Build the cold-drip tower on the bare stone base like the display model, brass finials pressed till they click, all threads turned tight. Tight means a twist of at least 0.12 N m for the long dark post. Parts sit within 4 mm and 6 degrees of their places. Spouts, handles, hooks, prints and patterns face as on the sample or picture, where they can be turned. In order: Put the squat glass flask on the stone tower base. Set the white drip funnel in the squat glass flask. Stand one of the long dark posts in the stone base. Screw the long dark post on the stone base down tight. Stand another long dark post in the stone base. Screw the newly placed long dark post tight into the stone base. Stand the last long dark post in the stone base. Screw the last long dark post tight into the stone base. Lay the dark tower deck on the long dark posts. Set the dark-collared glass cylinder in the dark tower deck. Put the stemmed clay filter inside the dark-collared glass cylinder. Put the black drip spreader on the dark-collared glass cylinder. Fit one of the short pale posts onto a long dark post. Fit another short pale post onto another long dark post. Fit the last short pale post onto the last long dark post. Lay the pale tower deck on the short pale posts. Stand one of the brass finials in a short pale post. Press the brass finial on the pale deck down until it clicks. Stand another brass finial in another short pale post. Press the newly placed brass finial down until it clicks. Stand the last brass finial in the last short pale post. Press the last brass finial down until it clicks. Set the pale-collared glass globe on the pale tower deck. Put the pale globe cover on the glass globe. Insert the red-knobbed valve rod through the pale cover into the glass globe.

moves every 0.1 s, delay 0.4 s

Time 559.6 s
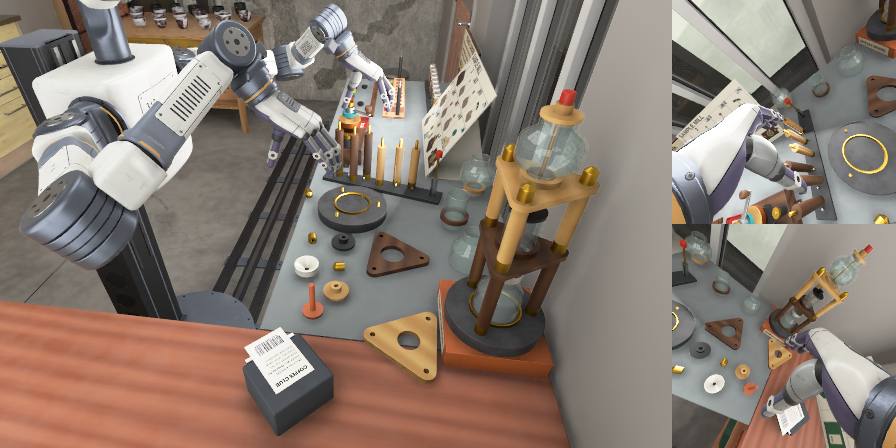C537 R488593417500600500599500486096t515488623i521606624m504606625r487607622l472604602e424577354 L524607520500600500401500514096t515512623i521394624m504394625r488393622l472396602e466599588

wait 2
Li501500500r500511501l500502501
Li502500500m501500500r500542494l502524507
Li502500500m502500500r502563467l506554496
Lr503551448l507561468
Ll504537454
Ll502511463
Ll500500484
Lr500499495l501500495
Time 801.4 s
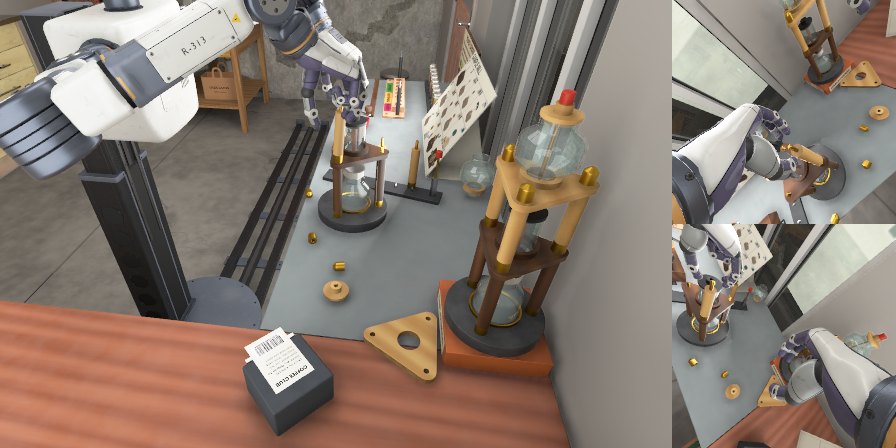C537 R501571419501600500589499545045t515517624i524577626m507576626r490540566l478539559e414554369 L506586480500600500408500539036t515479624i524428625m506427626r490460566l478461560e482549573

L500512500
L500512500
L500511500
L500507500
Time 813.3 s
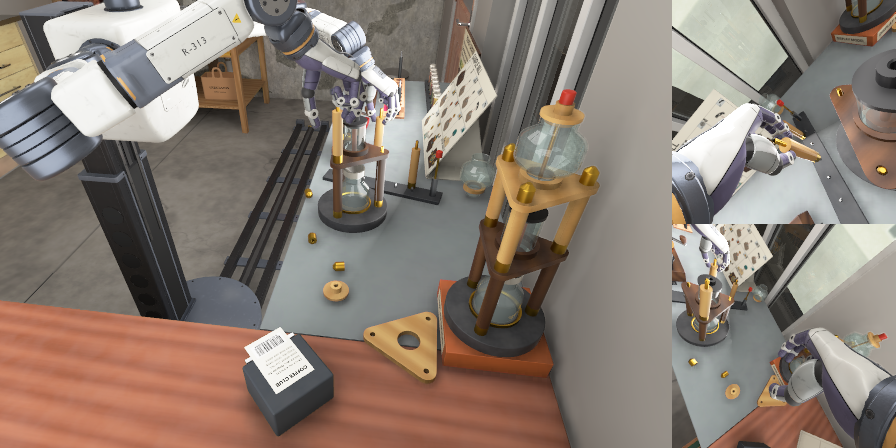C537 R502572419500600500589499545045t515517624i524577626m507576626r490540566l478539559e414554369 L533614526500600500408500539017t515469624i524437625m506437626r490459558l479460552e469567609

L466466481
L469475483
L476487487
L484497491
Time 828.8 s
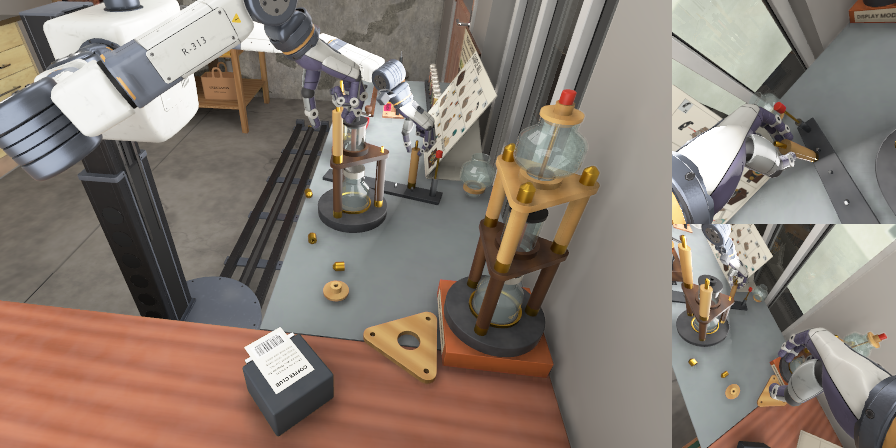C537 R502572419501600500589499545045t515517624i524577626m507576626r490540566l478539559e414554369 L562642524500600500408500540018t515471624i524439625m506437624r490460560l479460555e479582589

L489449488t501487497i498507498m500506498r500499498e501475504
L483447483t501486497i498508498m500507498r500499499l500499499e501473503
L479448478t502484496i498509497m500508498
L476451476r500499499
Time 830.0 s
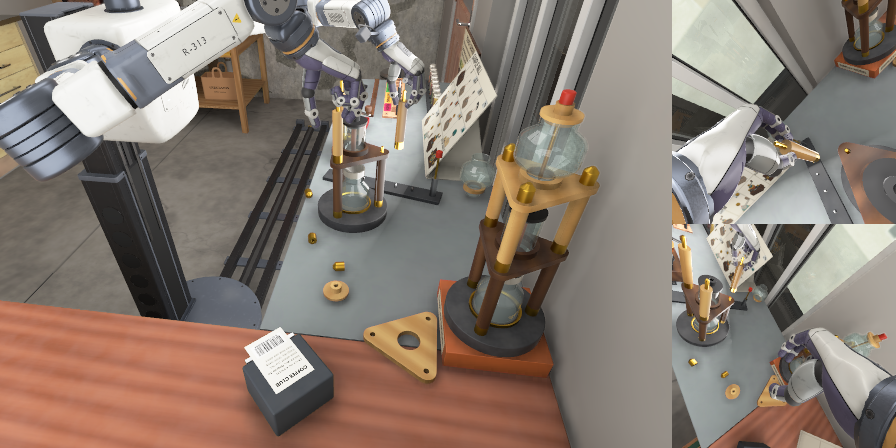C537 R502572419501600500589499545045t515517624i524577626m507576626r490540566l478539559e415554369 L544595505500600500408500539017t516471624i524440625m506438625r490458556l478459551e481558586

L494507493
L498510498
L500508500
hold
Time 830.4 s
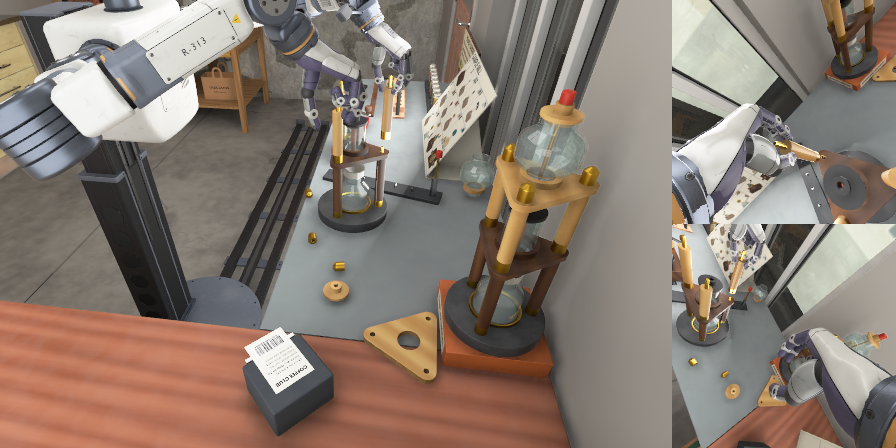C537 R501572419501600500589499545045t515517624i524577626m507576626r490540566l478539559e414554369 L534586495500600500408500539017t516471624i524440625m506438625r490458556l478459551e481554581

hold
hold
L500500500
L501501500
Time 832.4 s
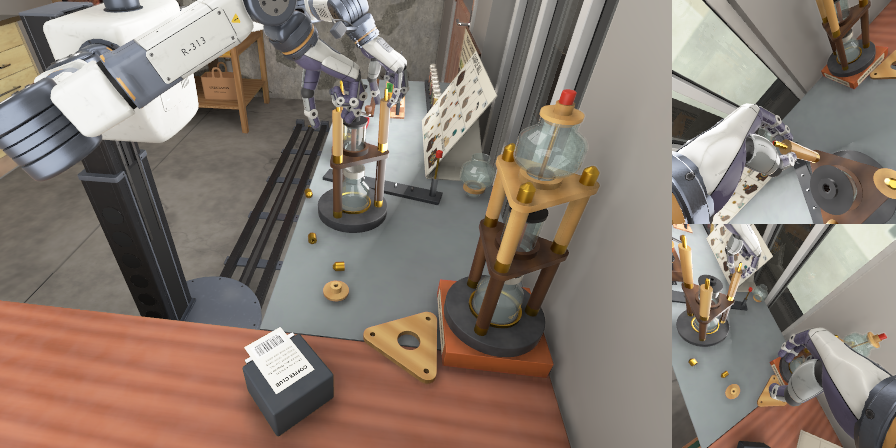C537 R502572419500600500589499545045t515517624i524577626m507576626r490540566l478539559e414554369 L534593494502600501408501539017t516471624i524440625m506438625r490458556l478459551e482557581

L499498499t500497499i500502499m500502499
L499496500500500501500t500501500i500499500m500499500
L500495501499500502500t500503500i500497500m500497500
L500491501t500504500i500495500m500495500
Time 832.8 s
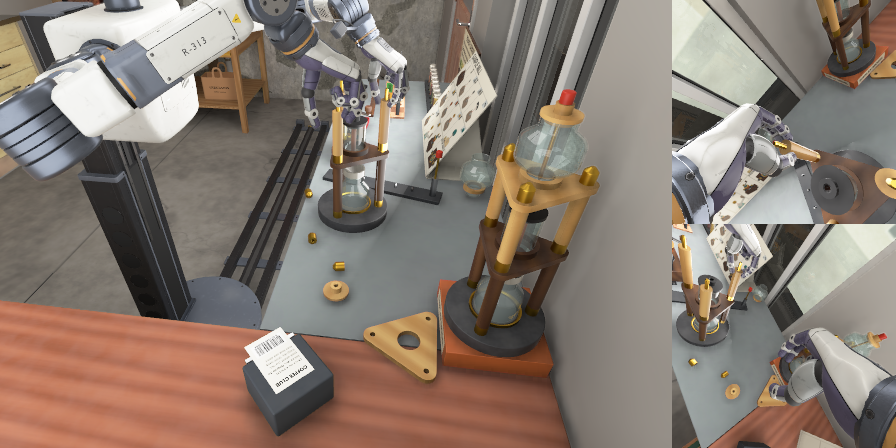C537 R502572419501600500589499545045t515517624i524577626m507576626r490540566l478539559e414554369 L534593494502600501408501540018t515471624i523440625m506438625r490457556l478459551e482557581

L500490501
L500493501t500501500i500495500r500501501l500501501
Lt500499500r500501502l500501504
Lm501499500r501503504l500501503
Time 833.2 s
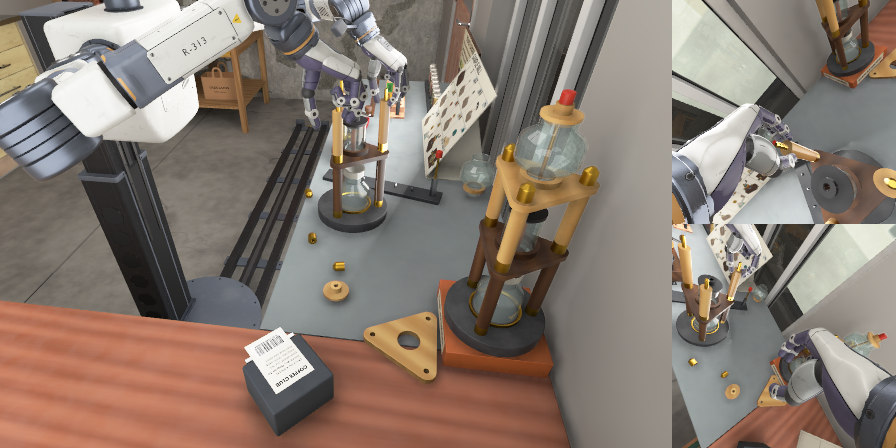C537 R501572419501600500589499545045t515517624i524577626m507576626r490540566l478539559e414554369 L534591494500600501408500540023t515474624i524437625m506436625r489457556l478459551e482556581

L500500500t500494500i500505500m501504500r500502509l501502507
Li500505500
Lt500495500i500505500m500505500r500500505
Lt500496500i500505500m500505500
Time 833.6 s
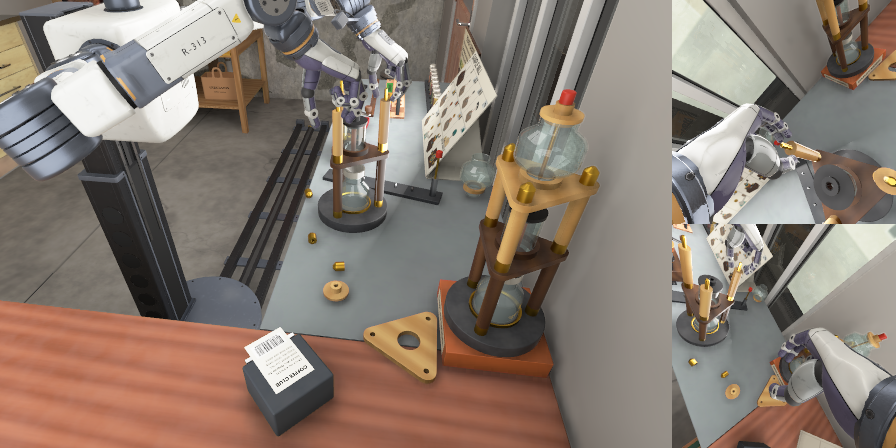C537 R501572419501600500589499545045t515517624i524577626m507576626r490540566l478539559e414554369 L533589494500600501408499540028t515475624i524432625m506432625r490458558l478460554e482555581

Lt500496500i500505500m500505500
Lt500496500i500505500m500505500
Lt500496500i500504500m500504500
Lt500496500
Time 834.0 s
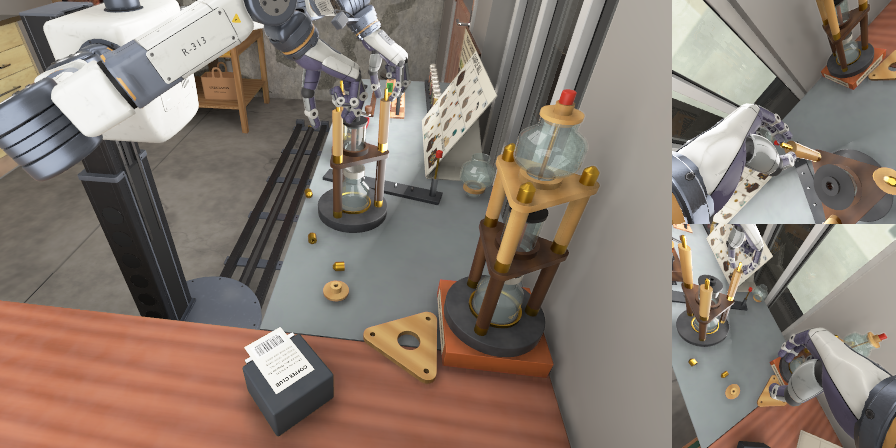C537 R501572419501600500589499545045t515517624i524577626m507576626r490540566l478539559e414554369 L533589494500600501408499540018t515470624i524437625m507437625r490460566l478461559e482555581

Lt500496499i500502499m500502499
Lt500490497i499505498m499505498r500500498l500499498
L500502500t501485495i499508498m499508497r500500497l501500497
L500506500t501486495i499508498l501499497
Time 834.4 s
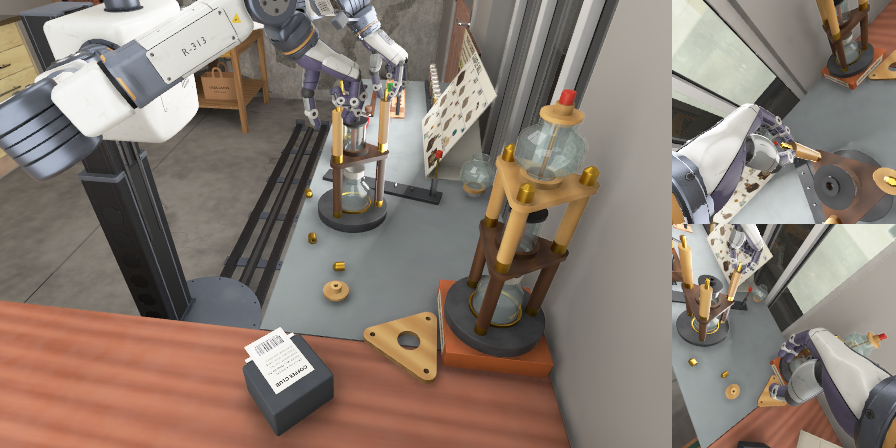C537 R501572419501600500589499545045t515517624i524577626m507576626r490540566l478539559e414554369 L533589494500600501408499540007t515465624i524443626m507443625r490460566l478461559e482555581

L501510500r500500497l501499497
L501515500t501492497i498505498r500500497
L501519500t500496499i499503499m500501500l500500498
L501519501t500499500i499502500m500499501r500500497l500500498
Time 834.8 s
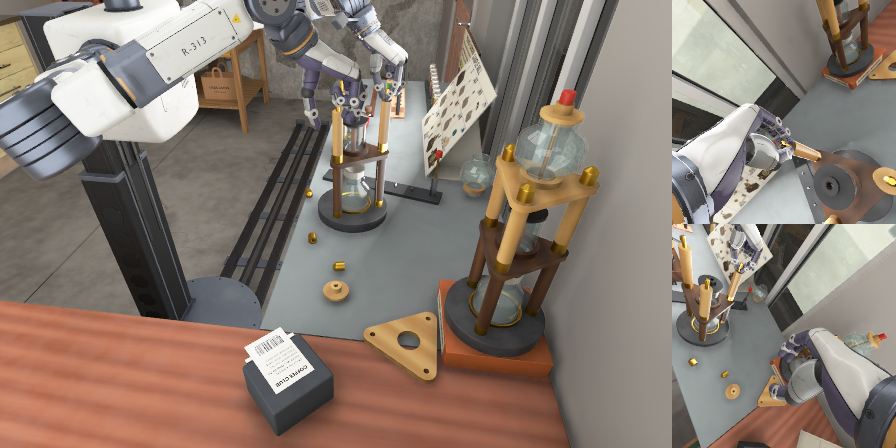C537 R501572419501600500589499545045t515517624i524577626m507576626r490540566l478539559e414554369 L533589494500600501408500540000t516457622i524447625m506448624r490460563l479461557e482556581

L502519501t500501500i500501500l500500498
Lt500502501i500499500m501498501r500499499l500499499
L503517501t500503501r500498500l500499500
L502512501m501497502r500499502l500500502
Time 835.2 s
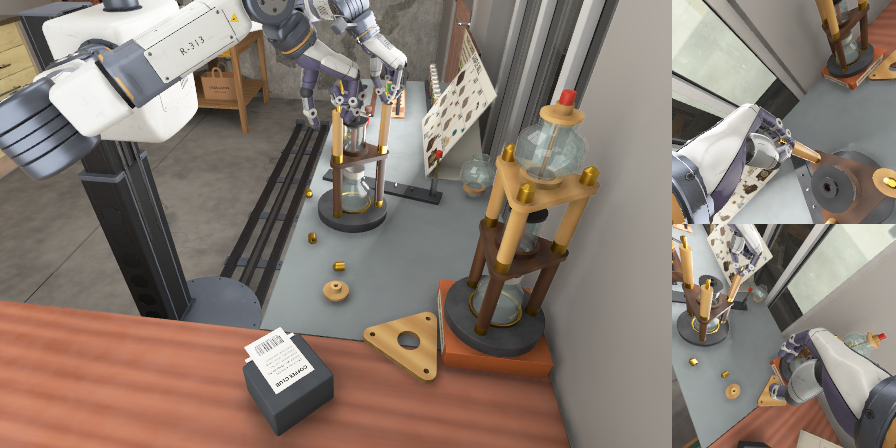C537 R501571419501600500589499545045t515517624i524577626m507576626r490540566l478539559e414554369 L533591494501600500408501540000t515457622i523448624m505449623r490460560l479460554e482557581

L501507501t500504502
L501503501t500502501m500498501r500500502l500501502
L500500501i500498501m500497501
Lt500502501i500495502m500494502r499500504l500500503
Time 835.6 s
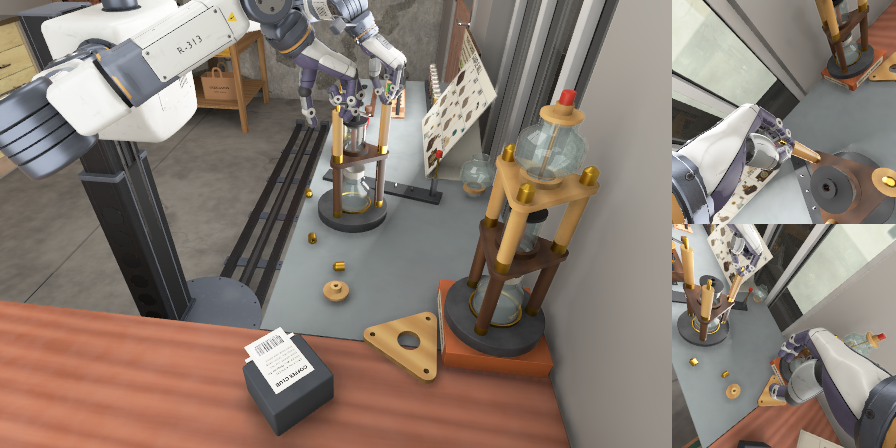C537 R500571419501600500589499545045t515517624i524577626m507576626r490540566l478539559e414554369 L533591494501600500408501540000t515457622i524448624m506449623r490459559l478459553e482558581

Li500495501m501494502
Li500496501m501494502r500500502l500500502
Lr500500502l500500501
L501501500
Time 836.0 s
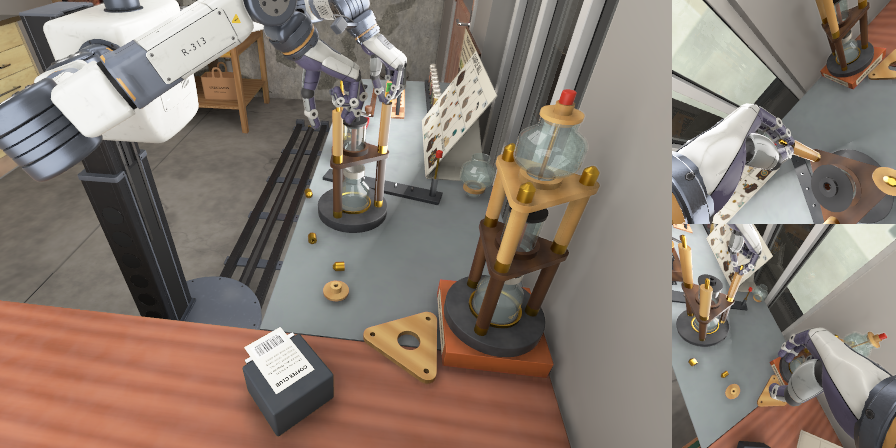C537 R501572419501600500589499545045t515517624i524577626m507576626r490540566l478539559e414554369 L533591494500600501408500540000t515460624i524446625m506447624r490459562l478460556e482557581

Lr500501501l501500501
Li499500500r500501501
L501503500i499501500
L501504500l500501501
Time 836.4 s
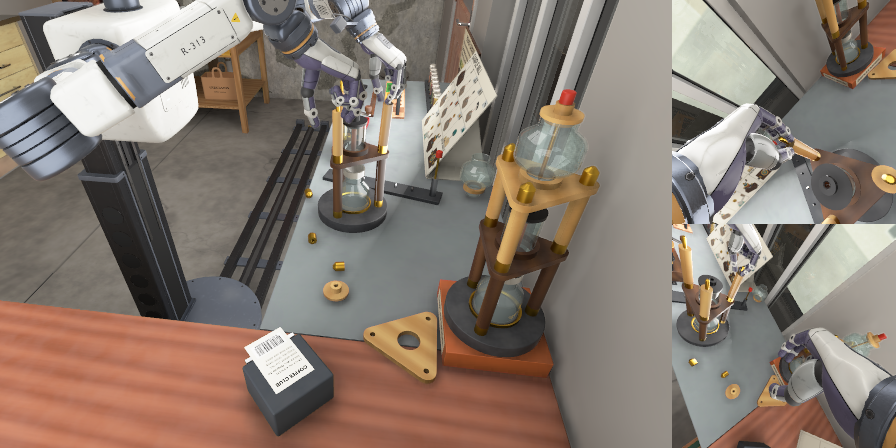C537 R501571419501600500589499545045t515517624i524577626m507576626r490540566l478539559e414554369 L533591494500600501408500540005t515463625i524442626m506443625r490460566l479460559e482557581

L499505501
L497506503i499502499
L496506504m501498501
L495505504
L497503503m501498501
L499501501i499503499
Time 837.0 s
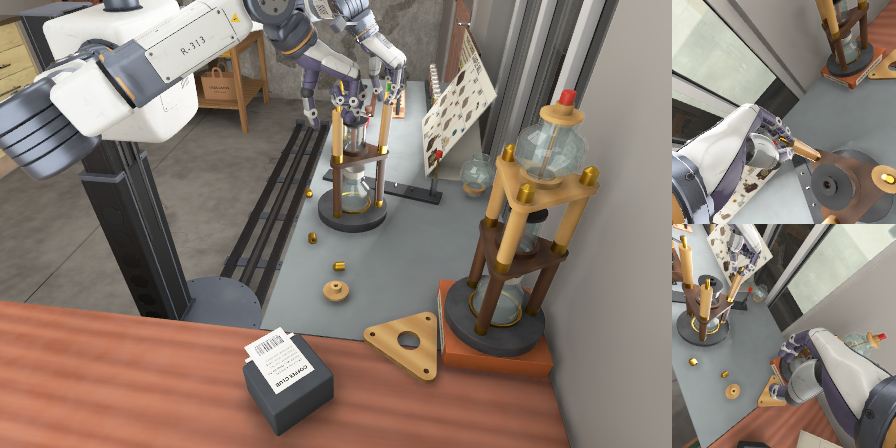C537 R501571419501600500589499545045t515517624i524577626m507576626r490540566l478539559e414554369 L532591495501600500408500540005t515463625i524442626m506443625r490460566l478461560e482557582

L500500500
Lm500499501
hold
Li499504499
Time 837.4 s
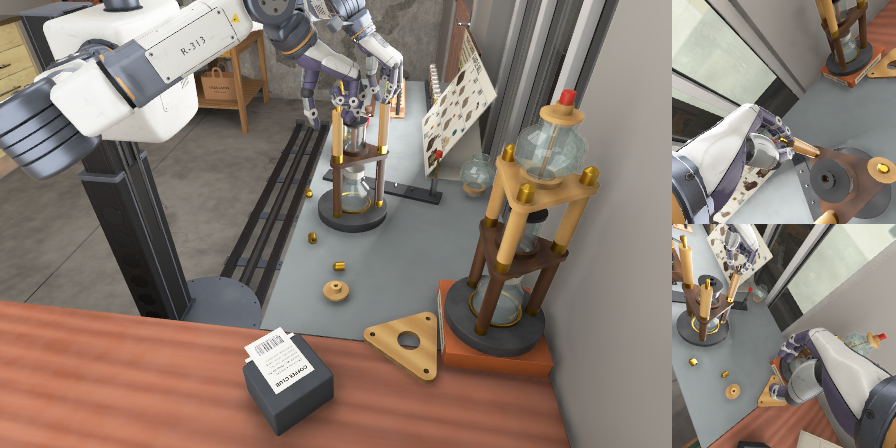C537 R501572419501600500589499545045t515517624i524577626m507576626r490540566l478539559e414554369 L531591496500600501408500540005t515463625i524442626m507443625r490460566l478461560e481557583

hold
R501503499500501500500t500490500i500509500m500510500 L500497500
R503509497500502500500t500480500i500519500m500520500 L500490500
R505520492500505500500 L500480500500501500500i498504499
R509532486500508500500i500510499 L500469500500502499500
R512543481500510500500 L499465506500505499500t500510500i499493499m501489499
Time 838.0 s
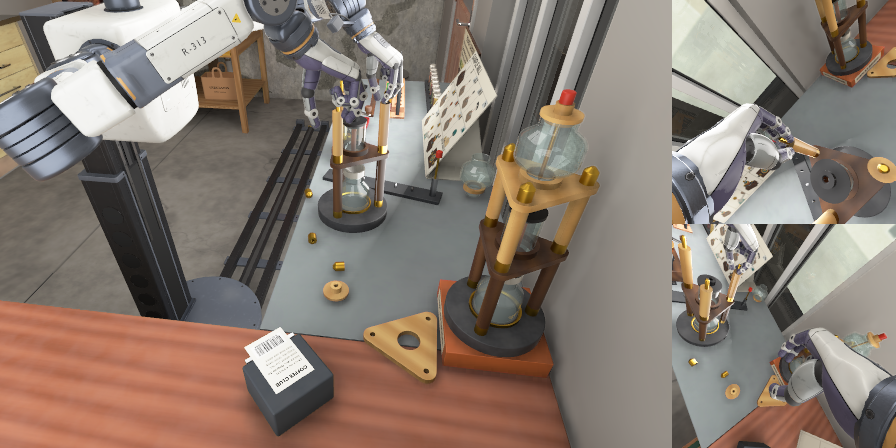C537 R502572419501600500590499544048t515515624i524579626m507578626r490540566l478539559e414554369 L531591496500600501408499540004t515463625i524443626m506444626r490460566l478461560e481557583

R514548478500510500500 L497469518500511500500t500521500i499479500m500479499
R516552477500511500500 L497478534499516500500i501480501m500482499
R517551478500511500500e498512498 L497485549499519500500i501486500m499491499e483505544
R517551479500510500500e500511499 L495491557500520501500i501495500e479507547
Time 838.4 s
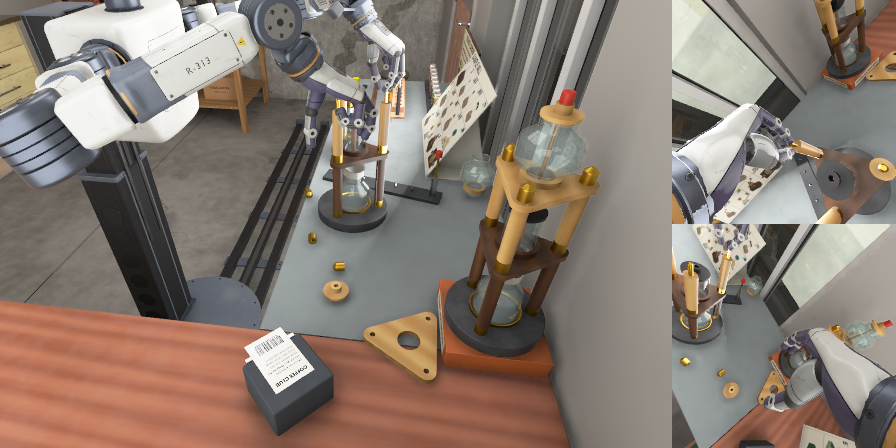C537 R506586413500600501594500534084t515497624i524596625m507596626r490540566l478539559e413558368 L531579497500600501410500544013t515467625i522442625m507436626r490460566l478461560e481553582

R516549479500510499500e502512500 L494494560500519501500e477509545
R515551478500510499500e505514501 L493496558500518500500
R515552477499510500500e508514503 L494498559500518500500
R515552477499510500500e510515504 L495500559500519501500
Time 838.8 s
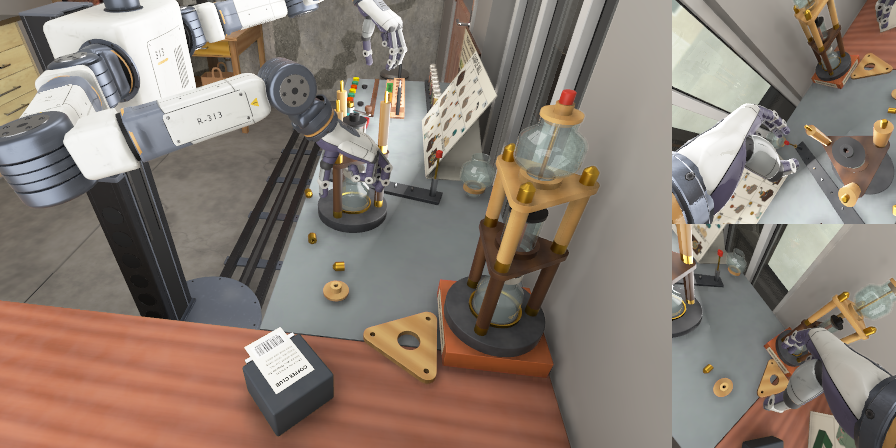C537 R512606404500600501598500520084t515497624i524596625m507596626r490540566l478539559e412563367 L529573517500600501425500566045t515483625i523424625m506423625r490460566l478461560e475554598

R515551480500510500500e512514505 L495500559500518501500
R514552481500510500500 L495501559500518500500
R513553481500510499500 L494500559500519500500
R513554481499510499500 L495500556500519500500
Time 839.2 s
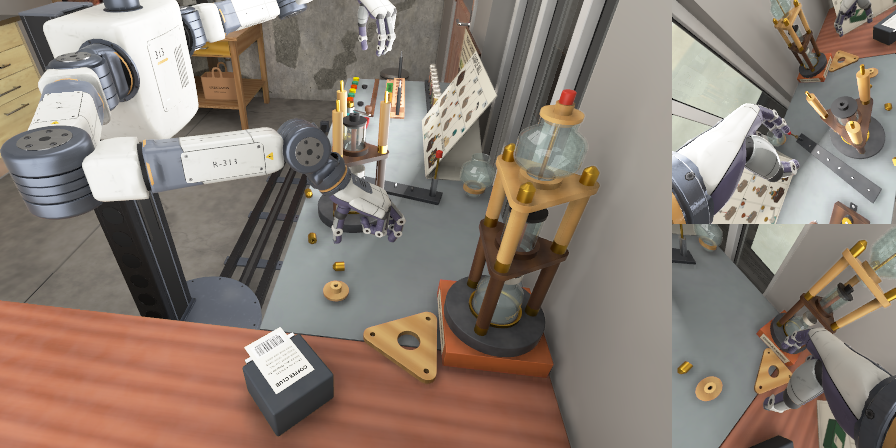C537 R518625396500600500600500508084t515497624i524596625m507596626r490540566l478539559e415569368 L527572537500600500441500581045t515484625i523423625m506423625r490460566l478461560e465559613

R512554484500510500500 L495499548500517500500
R510551488500510500500 L497500537501514501500
R506545491500510500500 L498500525501511501500
R503536495499508499500e511514509 L499499514500507500500
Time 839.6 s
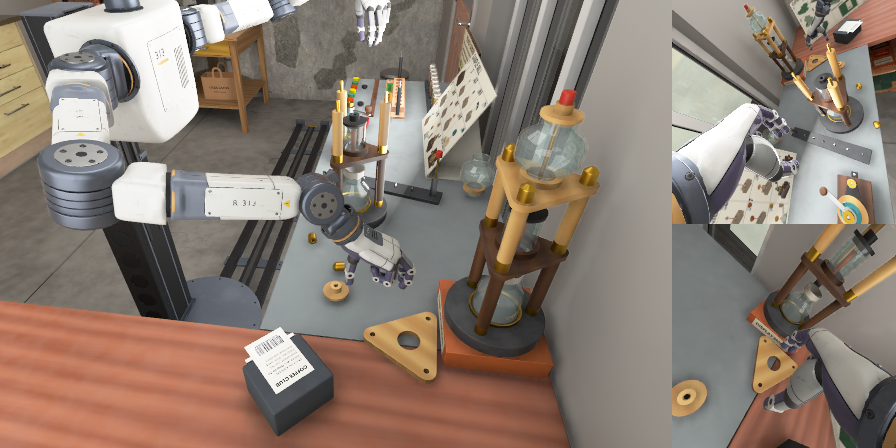C537 R524648387500600500600500492084t515497624i524596625m507596626r490540566l478539559e421576371 L525572563501600499466501594045t515484625i523423625m506423625r490460566l478461560e458562622

R501524498499505499500 L499499506500503500500
R501513500
hold
R500501500
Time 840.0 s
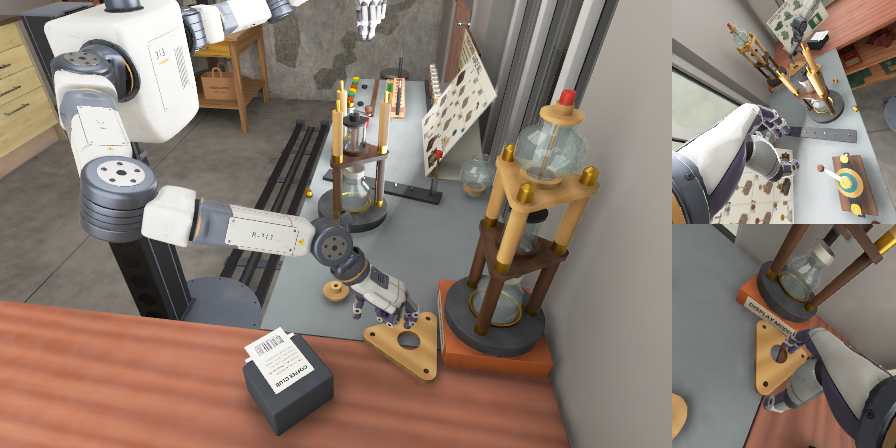C537 R526664384500600501598500481084t515497624i524596625m507596626r490540566l478539559e426584375 L524572572500600499479501598045t515484625i523423625m506423625r490460566l478461560e456563623

hold
hold
R500506499
R500512499t500505500i500494500m500496500
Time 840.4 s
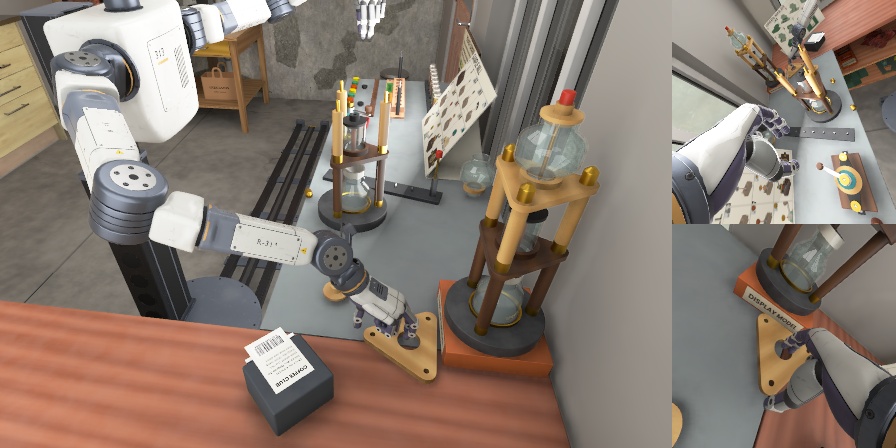C537 R526668384501600500598499479084t515497624i524596625m507596626r490540566l478539559e427586376 L524572573500600500479500598045t515484625i523423625m506423625r490460566l478461560e456563623

R500516500
R500514500t500505500i500494500m500495500
R500509500t500505500i500494500m500495500
R500503500t500505500i500494500m500495500
Rt500501500i500499500m500495500
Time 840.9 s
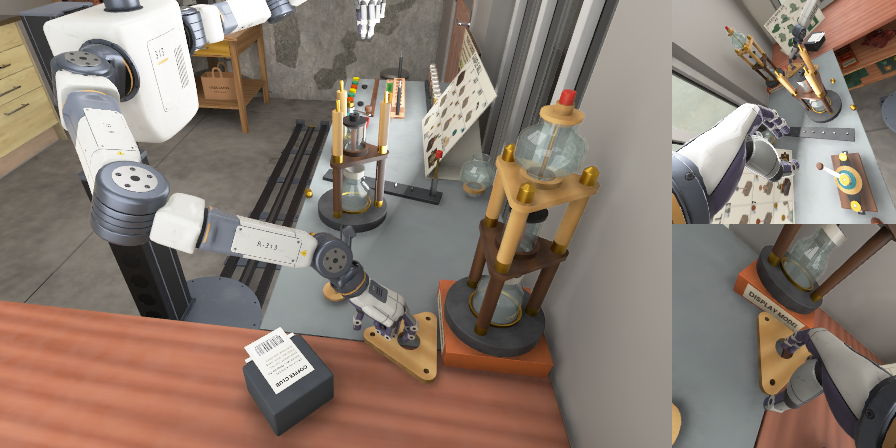C537 R526671384501600500598499479077t515501624i524592625m507593626r490540566l478539559e428587377 L524572573500600500479500598045t515484625i523423625m506423625r490460566l478461560e456563623

Rt500499500m500495500
Rt500505500i499496500m500499499
Rt501515500i499492500m499496499r500500498l501500498
Rt501523499i499489500m499492499r500500497
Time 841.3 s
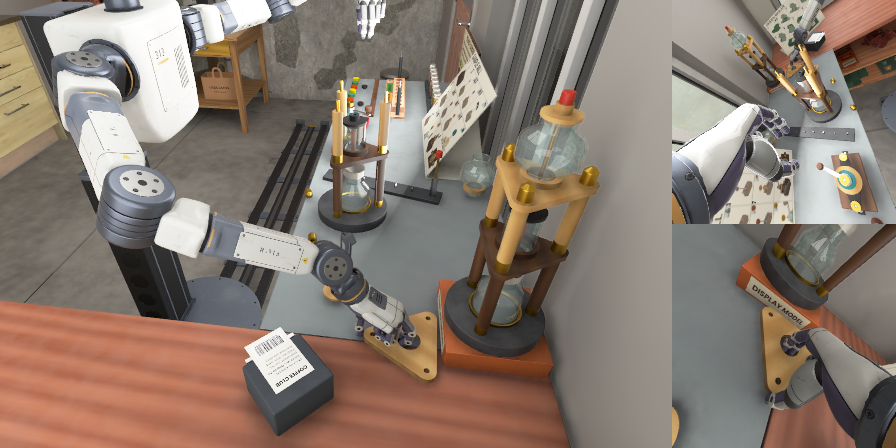C537 R526674384501600500598499479069t515504624i524588625m507588626r490540566l478539559e429589378 L524572573500600500479500598045t515484625i523423625m506423625r490460566l478461560e456563623

Rt501524499i500488500m499490499l501500497
Rt501524498i500487499m500489498r500500497
Rr500500497l501500498
Rr500500497l500500498
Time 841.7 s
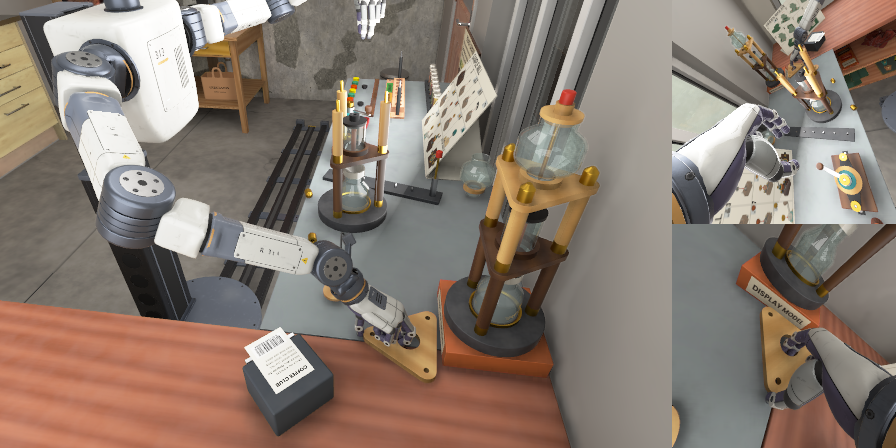C537 R526674384501600500598499479066t515505624i523587625m506587625r490540564l479539558e429589378 L524572573500600500479500598045t515484625i523423625m506423625r490460566l478461560e456563623

R500497500i500487500m499489499r500500497l500500498
R500492500
R496485502500497500500r500501497l500501498
R489479504500492500500
R481470509500489500500
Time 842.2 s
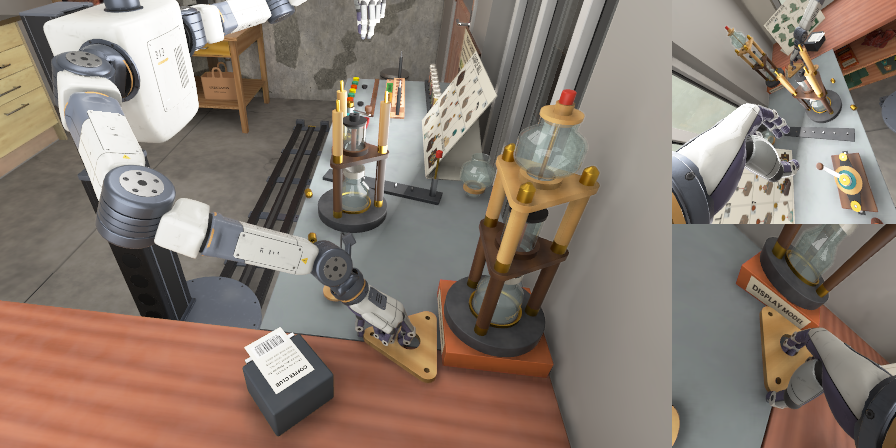C537 R526674384500600500598500479066t515506624i524586625m507586625r490540560l479539554e429589378 L524572573500600500479500598045t515484625i523423625m506423625r490460566l478461560e456563623

R476461516500487500500r500501498l500501499
R476454522500486500500e474474483
R479452526501486500500
R483451529501486501500r499501499l500501499
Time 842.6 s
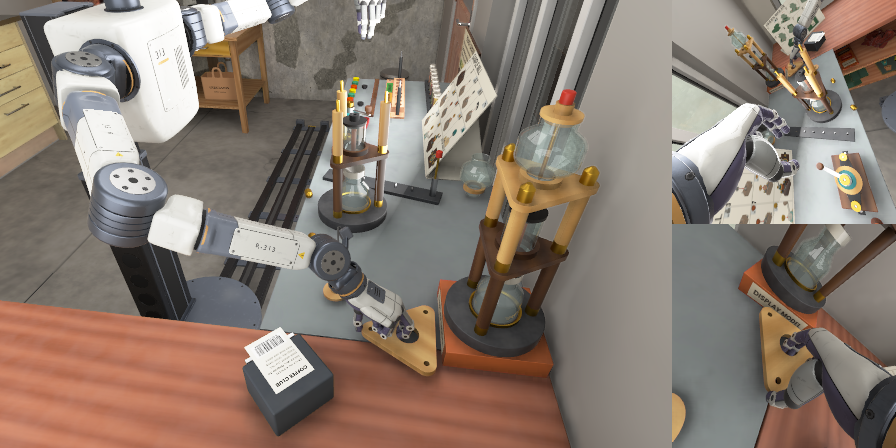C537 R523667385500600500599500486066t515506624i524586625m507587625r490541558l479540553e423584374 L524572573500600500479500598045t515484625i523423625m506423625r490460566l478461560e456563623

R486450531500486501500
R488451532500486500500
R490451533501486500500
R492452534501487500500
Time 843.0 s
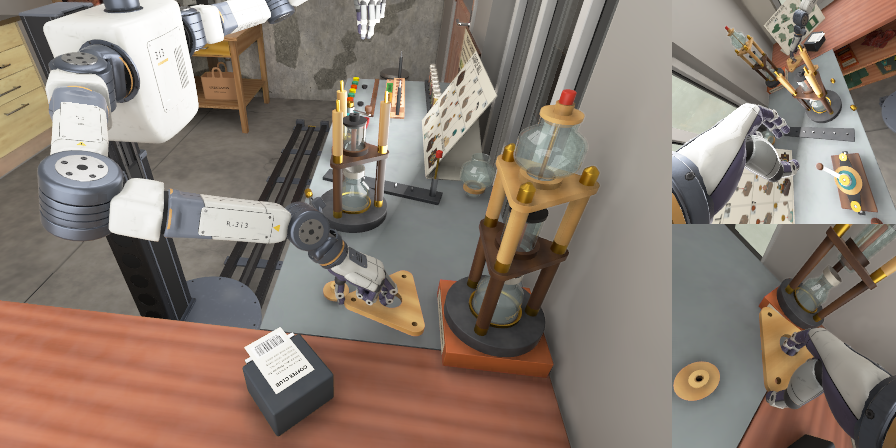C537 R514649394501600500600499505066t515506624i524586625m507587625r490542556l478541552e414575368 L524572573500600500479500598045t515484625i523423625m506423625r490460566l478461560e456563623

R493452535500487501500
R494454537500487501500e509485503 Le500500500
R496454538500487500500e511484504
R497456538500487500500e515486506
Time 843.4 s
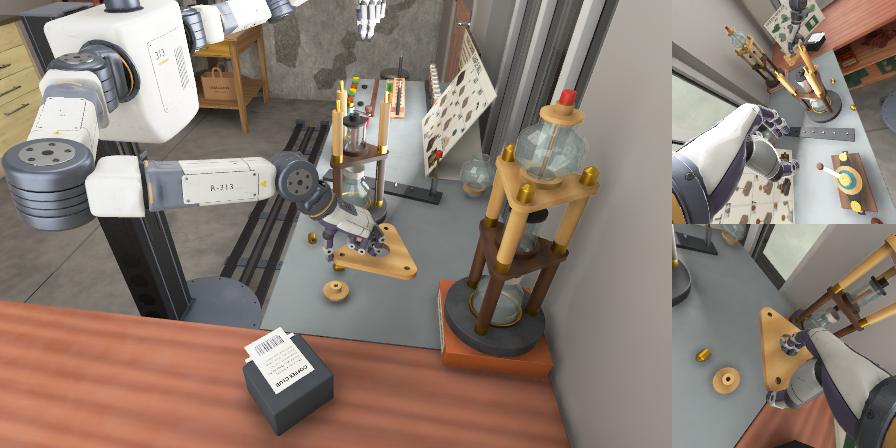C537 R510630407500600500597499524066t515506624i524586625m507587625r490542556l478542551e412570367 L524572573500600500479500598045t515484625i523423625m506423625r490460566l478461560e456563623

R497457539501487500500e518487508
R498457540501487500500e520484510
R499458541500487500500 Le498499501
R499460544500487500500 L500500500
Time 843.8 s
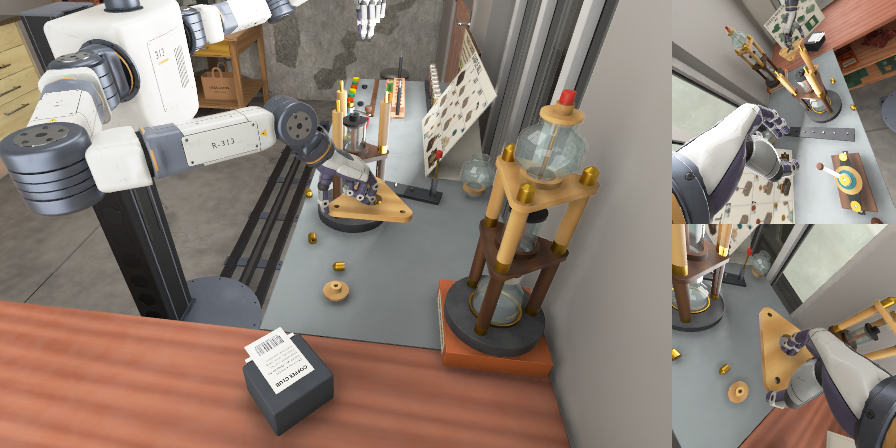C537 R507611422500600500591500541065t515506624i523586626m508587625r490542556l478542551e416564368 L524572573500600500479500598045t515484625i523423625m506423625r490460566l478461560e456563623

R500462545500487500500
R500464546500487500500
R500466547500487500500
R500470550501487500500e530483527
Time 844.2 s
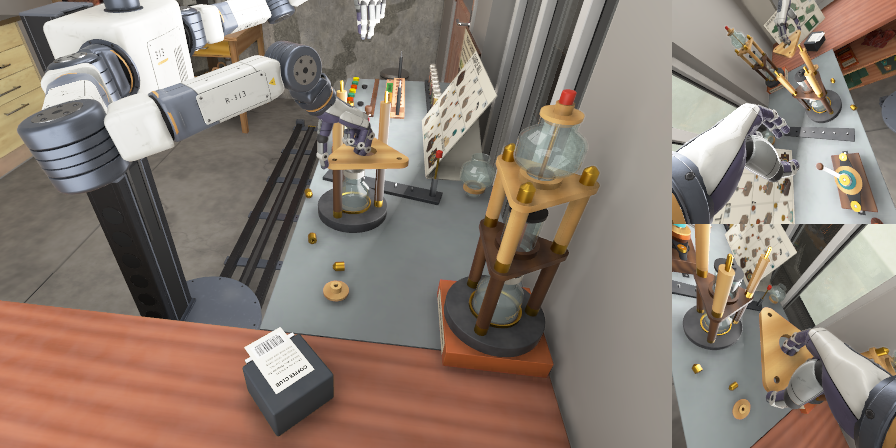C537 R507594438500600500582500557065t515506624i523586626m508587625r490542556l478542551e425558373 L524572573500600500479500598045t515484625i523423625m506423625r490460566l478461560e456562623

R501473553501486500500e530482530
R501481554500488500500
R501490554500492500500t503523498i500488499m498489498r500501500
R501503545500496500500
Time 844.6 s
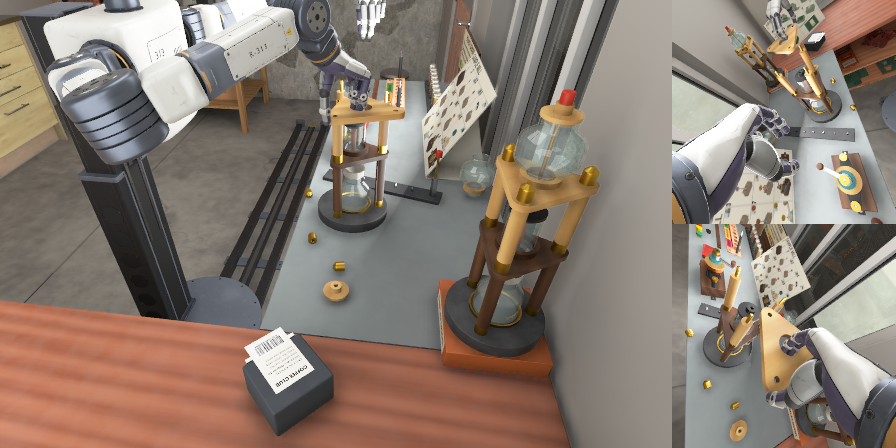C537 R507580457500600500571500571065t515506624i523586626m508587625r490542556l478542551e437551383 L524572573500600500479500598045t515484625i523423625m506423625r490460566l478461560e456562623

R501515532
R500522517
R499519507
R499512501501500500500
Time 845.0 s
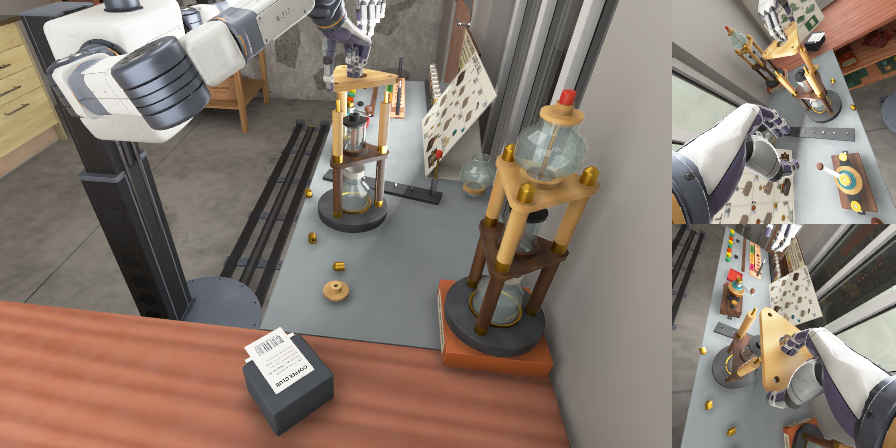C537 R507574478500600500560500580065t515506624i523585625m507586625r490543556l478542551e449547395 L524572573500600500479500598045t515484625i523423625m506423625r490460566l478461560e456562623

hold
Rt500523498m498490499
R500500500
hold
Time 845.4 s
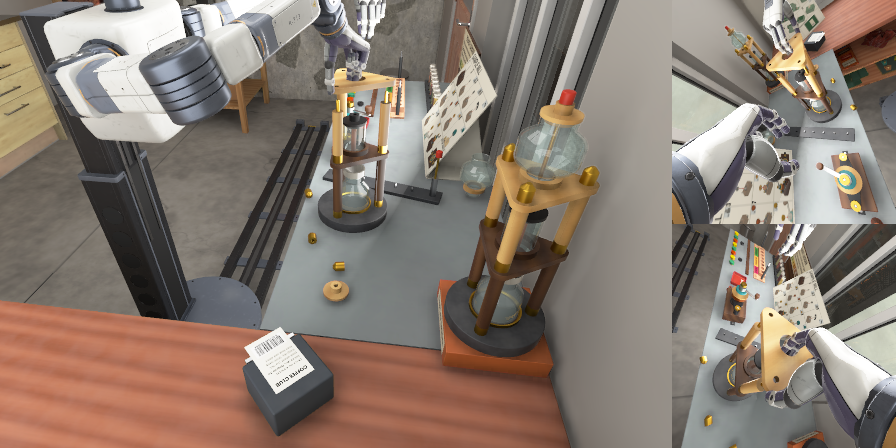C537 R507581485500600500559500581065t516506625i523585625m507586625r490543556l478542551e451550397 L524572573500600500479500598045t515484625i523423625m506423625r490460566l478461560e456562623

hold
hold
R500501499501499500500
R501503499502496500500
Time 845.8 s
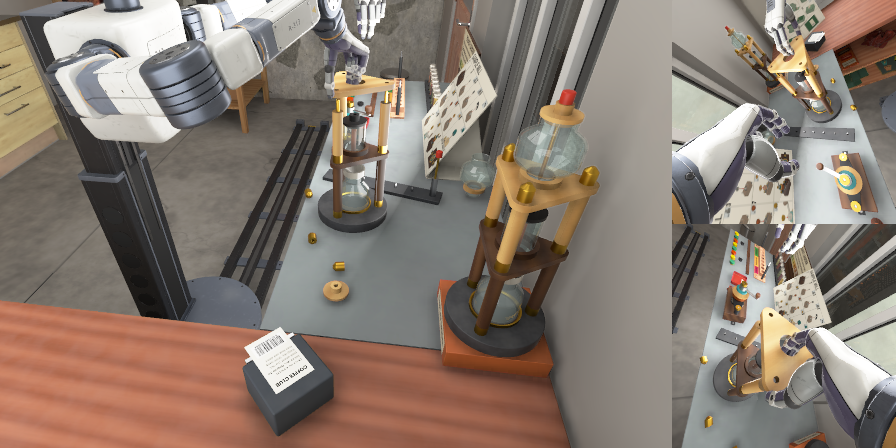C537 R507582485500600500559500581065t515506624i523586625m507587625r490543556l478542551e451550397 L524572573500600500479500598045t515484625i523423625m506423625r490460566l478461560e456562623

R502505499503496500500e499505497
R502506499502497500500
R501506499
R500506500
R500506500
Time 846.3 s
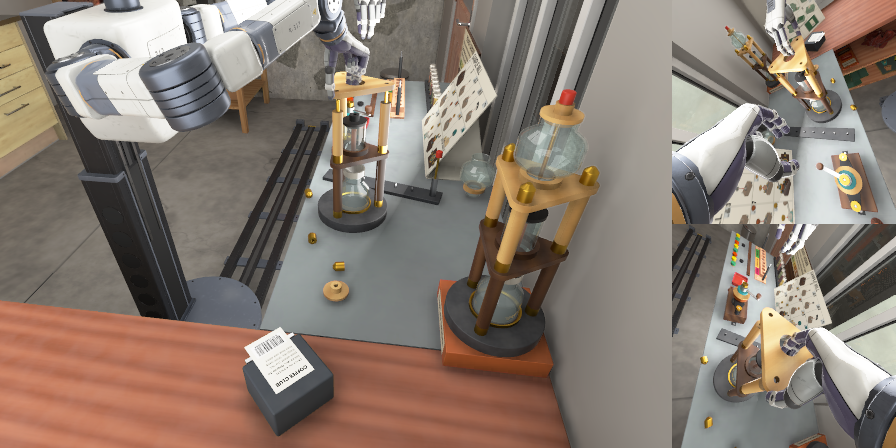C537 R507582485500600502556499583065t515506624i523586625m507587625r490543556l478542551e451552396 L524572573500600500479500598045t515484625i523423625m506423625r490460566l478461560e456562623

R500506500t500523498i502489500m498489499
R500506500
R500506500
R500506500
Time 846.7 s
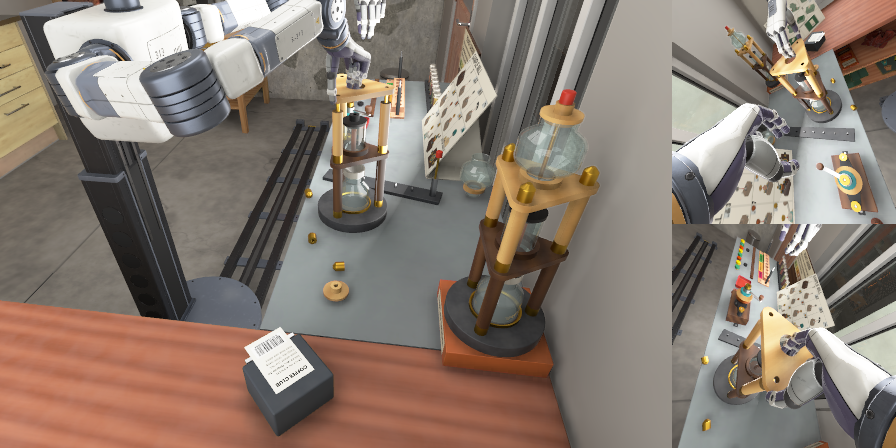C537 R508585485500600503555498583065t515506624i523586625m507587625r490543556l478542551e451553396 L524572573500600500479500598045t515484625i523423625m506423625r490460566l478461560e456562623

R500506500
R500505499
R500506499
R500506499
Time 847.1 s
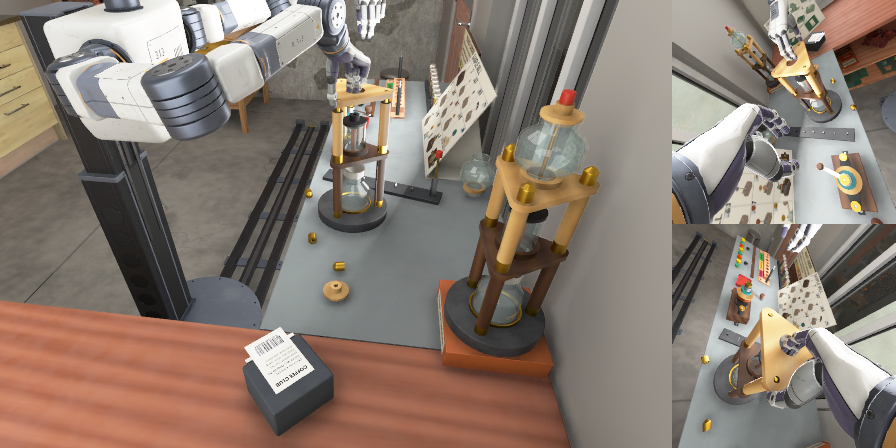C537 R508588485499600503555498583065t515506624i524586626m507587626r490543556l478542551e451554395 L524572573500600500479500598045t515484625i523423625m506423625r490460566l478461560e456562623

R500505500
R500503500
hold
hold
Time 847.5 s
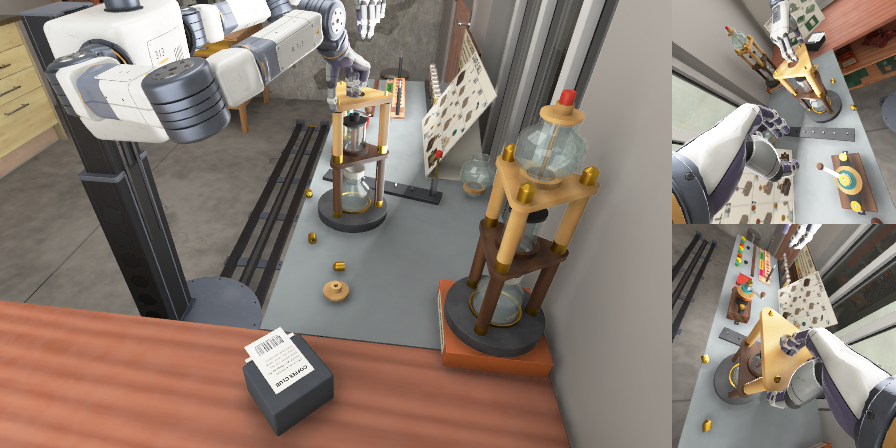C537 R508590485500600503555498583065t515506624i524586626m507587626r490543556l478542551e451556395 L524572573500600500479500598045t515484625i523423625m506423625r490460566l478461560e456562623

Rt501514500i501493500m499493499
Rt500502500i500499500m500499500
Rt500498500i500502500m500502500
Rt500496500i500504500m500504500
Rt500494500i500507500m499507500r500499501l500499501
Ri500506500r500499502l500500503
Rt500498500r500498506l500499504
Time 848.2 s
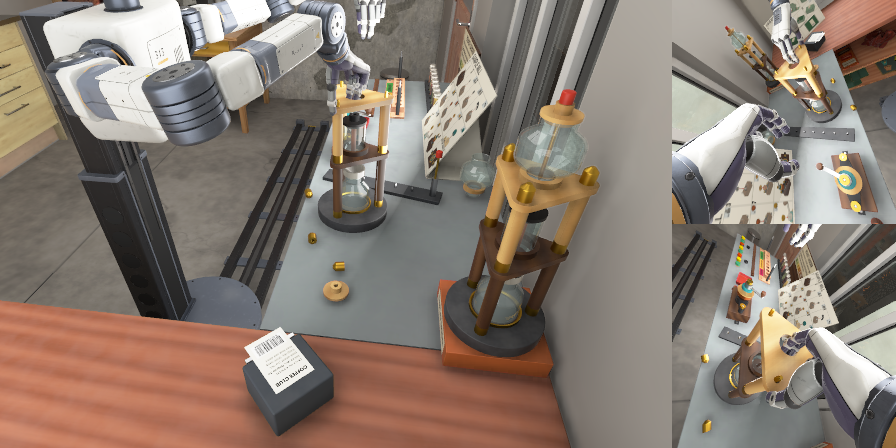C537 R508591485500600503555498583069t515504624i523588626m507589626r490543556l478542551e451556395 L524572573500600500479500598045t515484625i523423625m506423625r490460566l478461560e456562623

R500500500r500499504l501497504
R500497500m500500499r500497504l501498505
R500490500r500498503l500500503
R500482500r500499503l500501503
